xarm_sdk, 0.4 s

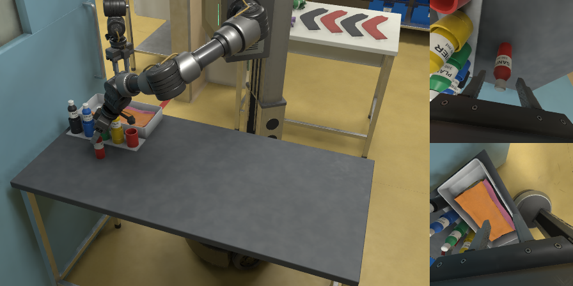R 494 -130 202, 0 0 -100, -81 -58 0, 46. L 636 167 107, 45 -22 -87, 44 90 0, 63. Base. Camera 614 1632 1142, -23 -76 -61, -96 28 1
right.set_servo_cartesian([494.4, -129.6, 202.2, 179.8, 0.2, -54.3])
right.set_gripper_position(357)
left.set_servo_cartesian([636.1, 167.3, 107.2, -179.9, 29.9, 153.6])
left.set_gripper_position(491)
base.move(0.0, 0.0, 0.0)

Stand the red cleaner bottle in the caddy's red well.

right.set_servo_cartesian([494.3, -129.5, 202.2, 179.8, 0.2, -54.3])
left.set_servo_cartesian([636.4, 167.6, 88.1, -179.9, 29.9, 153.6])
left.set_gripper_position(444)
